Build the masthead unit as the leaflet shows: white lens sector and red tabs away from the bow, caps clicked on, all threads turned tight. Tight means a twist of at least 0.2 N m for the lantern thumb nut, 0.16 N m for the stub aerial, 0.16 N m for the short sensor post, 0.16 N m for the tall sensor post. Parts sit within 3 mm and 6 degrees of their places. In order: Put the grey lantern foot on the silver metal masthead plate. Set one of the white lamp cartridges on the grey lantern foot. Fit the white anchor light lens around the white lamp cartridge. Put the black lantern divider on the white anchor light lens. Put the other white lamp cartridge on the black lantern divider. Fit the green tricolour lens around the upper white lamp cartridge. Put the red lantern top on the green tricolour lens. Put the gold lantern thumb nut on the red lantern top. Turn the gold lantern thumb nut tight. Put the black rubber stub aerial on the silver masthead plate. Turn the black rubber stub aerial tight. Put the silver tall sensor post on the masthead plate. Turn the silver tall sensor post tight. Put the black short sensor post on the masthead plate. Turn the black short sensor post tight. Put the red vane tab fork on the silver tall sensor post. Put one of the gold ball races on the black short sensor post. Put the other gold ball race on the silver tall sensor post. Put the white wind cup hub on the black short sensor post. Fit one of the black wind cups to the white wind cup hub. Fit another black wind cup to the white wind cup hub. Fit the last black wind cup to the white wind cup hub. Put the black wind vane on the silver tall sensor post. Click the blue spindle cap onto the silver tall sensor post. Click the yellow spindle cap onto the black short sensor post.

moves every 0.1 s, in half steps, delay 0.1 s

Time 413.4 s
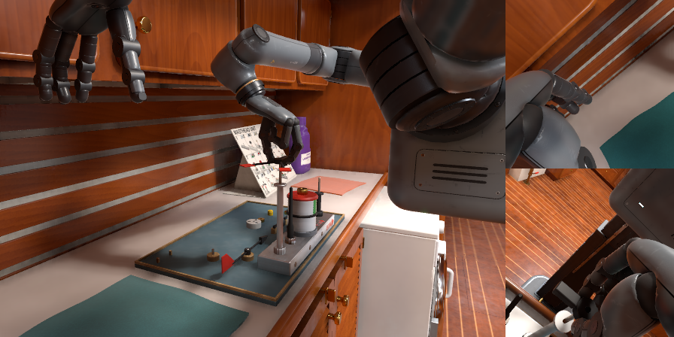C511 R516532439500600499592500461019t517527623i525564624m506562624r486543557e560479498 L455498361500600500586500450096t517513622i529394623m506393625r482393621e538454282

R500506500
R500500500
hold
hold
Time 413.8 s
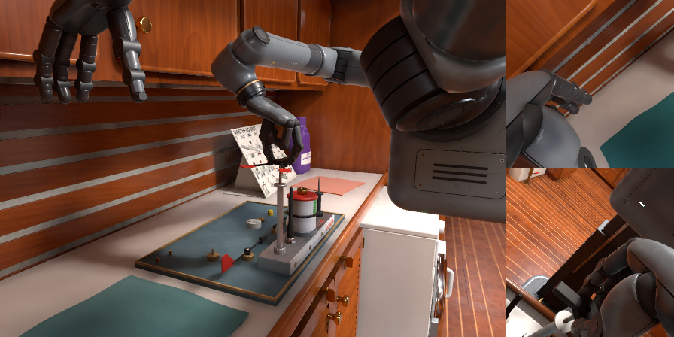C511 R516532439500600499592500461019t517527623i525564624m506562624r486543557e560480498 L455498361500600500586500450096t517513622i529394623m506393625r482393621e538454282

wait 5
R501500501
R501502501
hold
R500504500
R500504500
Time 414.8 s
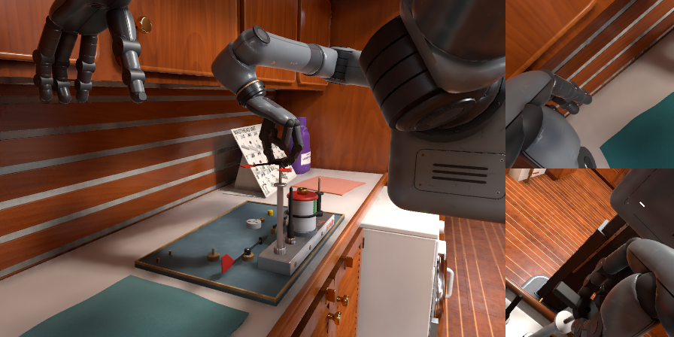C511 R516532439500600499592500461019t517527623i525564624m506562624r486543557e560480499 L455498361500600500586500450096t517513622i529394623m506393625r482393621e538454282

R500504500
R500504500
R500506500
R500508500
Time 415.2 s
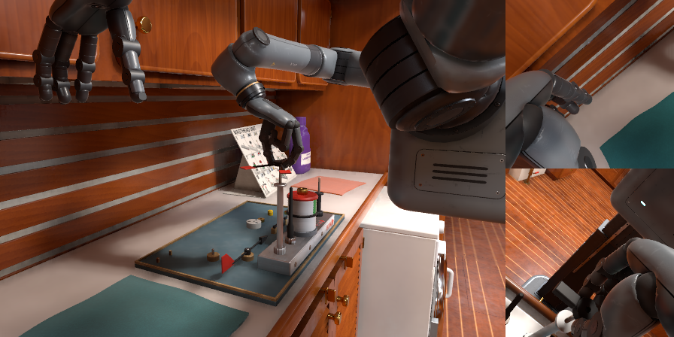C511 R516533439500600499592500461019t517527623i525564624m506562624r486543557e560480499 L455498361500600500586500450096t517513622i529394623m506393625r482393621e538454282

R500510500
R500512500
R500512500
R500510500
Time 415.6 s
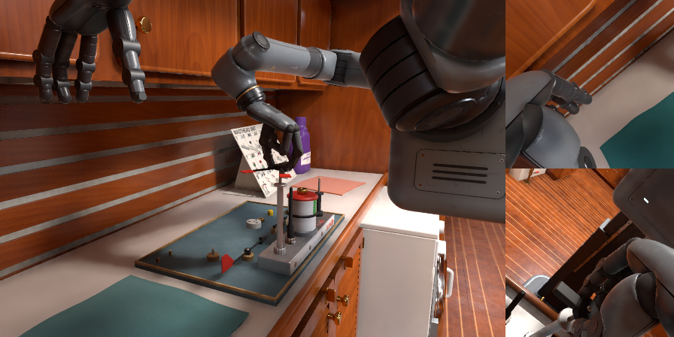C511 R516535439500600499592500461019t517527623i525564624m506562624r486543557e560481499 L455498361500600500586500450096t517513622i529394623m506393625r482393621e538454282

R500510500
R501512501
R501512501
R500512500
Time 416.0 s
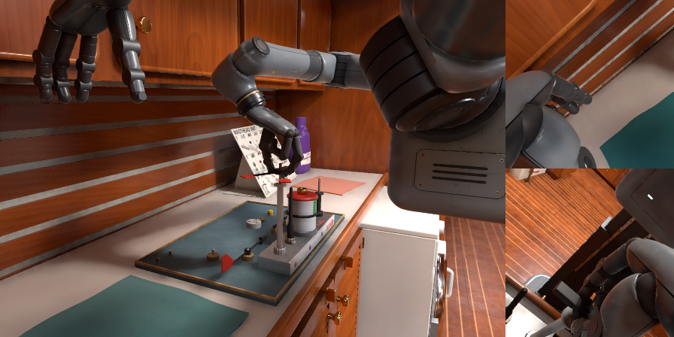C511 R516538439500600499592500461019t517527623i525564624m506562624r486543557e560483499 L455498361500600500586500450096t517513622i529394623m506393625r482393621e538454282

R500510500
R500510500
R500512500
R500512500
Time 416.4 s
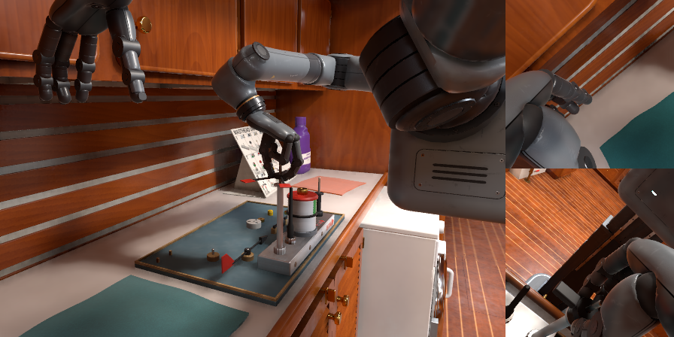C511 R516540439500600499592500461019t517527623i525564624m506562624r486543557e560484499 L455498361500600500586500450096t517513622i529394623m506393625r482393621e538454282

R500512500
R501512501
R501512501
R500500500
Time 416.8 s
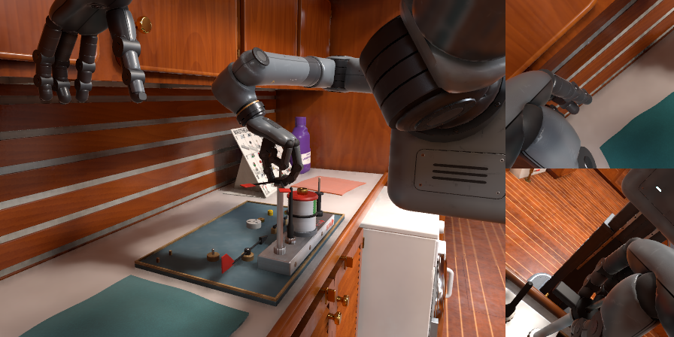C511 R516543439500600499592500461019t517527623i525564624m506562623r486543557e560485499 L455498361500600500586500450096t517513622i529394623m506393625r482393621e538454282

R499498501
hold
hold
hold
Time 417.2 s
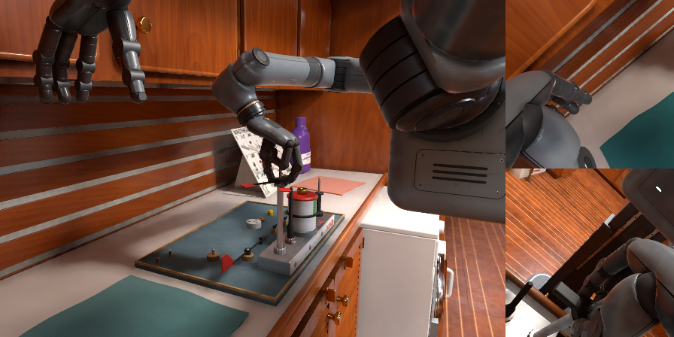C511 R516543439500600499592500461019t517527623i525564624m506562624r486543557e560485499 L455498361500600500586500450096t517513622i529394623m506393625r482393621e538454282

hold
Rt500511498i500496499m500494498
Rt500503500i500499500m500498500
Rt500499500i500501500m500501500
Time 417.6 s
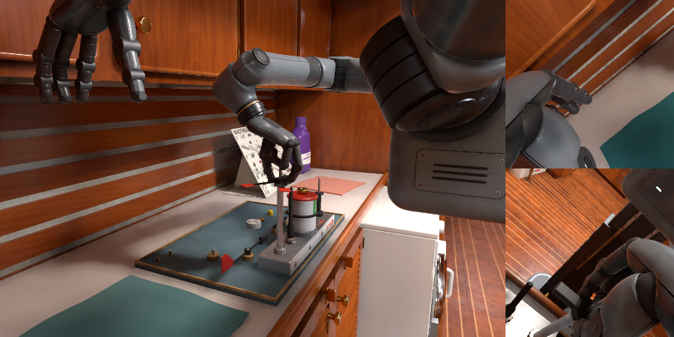C511 R516543439500600499592500461020t517527624i525564624m506562624r486543557e560485499 L455498361500600500586500450096t517513622i529394623m506393625r482393621e538454282

Rt500499500i500501500m500501500
Rt500498500i500502500m500502500
Rt500498500i500503500m500502500
Rt500494500i501507500m500508500r500499502
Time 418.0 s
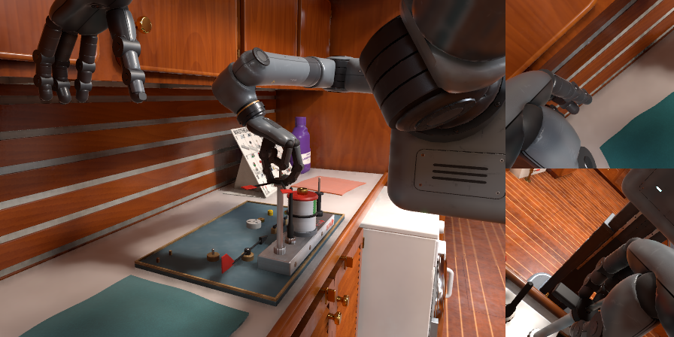C511 R516543439500600499592500461024t517524624i525566625m506564624r486543557e560485499 L455498361500600500586500450096t517513622i529394623m506393625r482393621e538454282

Ri501508500m500510500r500499505
Rr500498506
Rr500499506
Rr500499505
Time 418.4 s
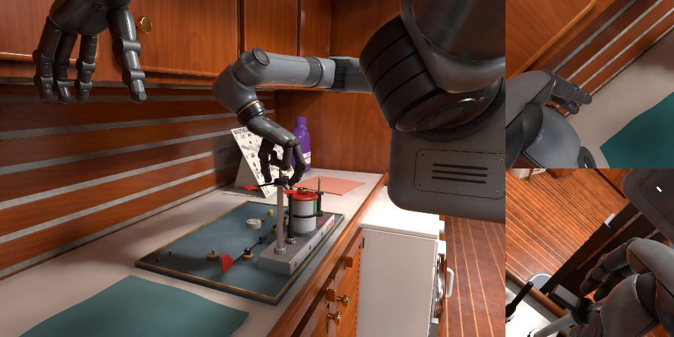C511 R516543439500600499592500461038t517519624i526574625m506574624r487541562e560485499 L455498361500600500586500450096t517513622i529394623m506393625r482393621e538454282

hold
Rr500500502
hold
R500492500t500497500i500503500m500503500
R500470500t500495500i501506500m500505500
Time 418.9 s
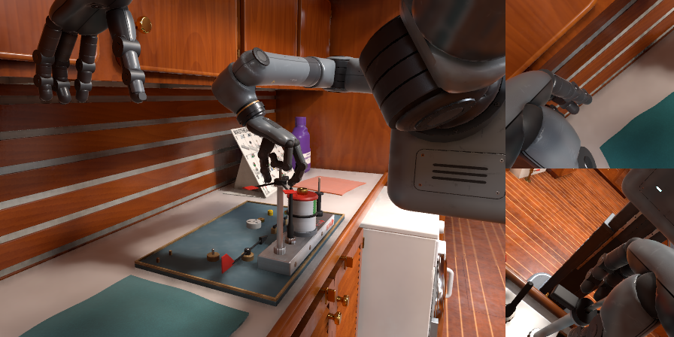C511 R516542439500600499592500461039t516519624i526574625m506575624r487540566e560485499 L455498361500600500586500450096t517513622i529394623m506393625r482393621e538454282

R500446500m500505500
R500434500
R501438499
R501464499e503476497
